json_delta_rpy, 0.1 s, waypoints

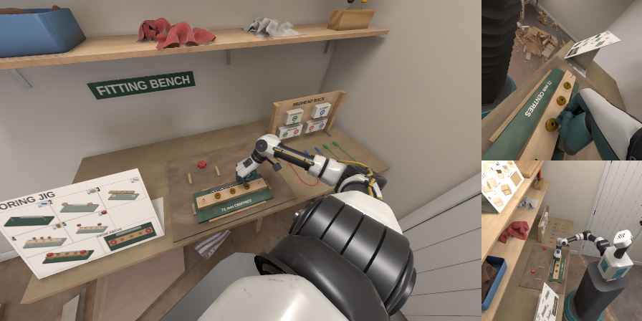R 357 -368 89, 1 1 -100, 36 93 1, 0, tips 21 44 81, 17 49 125, 6 43 74, -10 40 66, -22 39 60. Base. Head -42 46. Camera 50 -60 699, 51 -46 -72, -68 -74 0

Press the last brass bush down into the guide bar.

{"arm": {"position": {"x": 0.1, "y": 0.1, "z": 21.5}, "rotation": {"roll": 0.2, "pitch": -0.1, "yaw": 0.0}, "thumb": {"thumb_x": 0.0, "thumb_y": 0.3, "thumb_z": 0.0}, "index": {"index_x": 0.0, "index_y": 1.0, "index_z": 0.0}, "middle": {"middle_x": 0.0, "middle_y": 0.0, "middle_z": -0.1}, "ring": {"ring_x": -0.3, "ring_y": -0.4, "ring_z": 0.9}, "little": {"little_x": 0.0, "little_y": 0.0, "little_z": -0.1}}, "head": {"pan": 0.5, "tilt": -0.1}}
